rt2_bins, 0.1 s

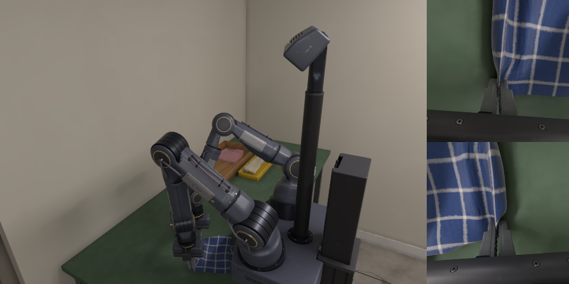R 387 58 16, -7 4 -100, 92 40 -5, 3. L 329 191 15, -1 -9 -100, -92 -40 5, 3. Base. Camera -215 876 922, 48 -78 -40, -86 -51 -4

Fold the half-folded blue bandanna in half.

0 128 128 132 128 128 128 255 128 128 131 128 128 128 241 128 128 128
